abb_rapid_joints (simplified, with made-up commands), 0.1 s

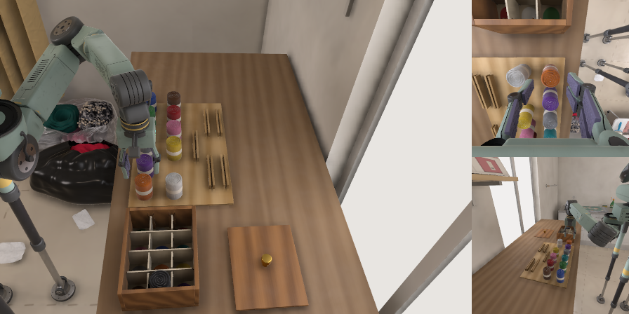R joints -75 104 63 135 61 98 25, 523 17 125, 0 0 -100, -100 0 0, 60. Torso joints 581. Base. Camera 627 -675 887, 13 68 -72, 99 -10 8
MoveAbsJ [-75.0,103.6,62.9,134.7,61.0,98.3,24.7], v10, fine, tool0;
g_MoveTo 60.0;
Set_torso [580.8];
Set_base [0.0,0.0,0.0];

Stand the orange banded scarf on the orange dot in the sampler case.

MoveAbsJ [-75.6,103.0,63.9,135.3,62.1,98.1,25.1], v80, fine, tool0;
Set_base [0.0,0.1,0.0];
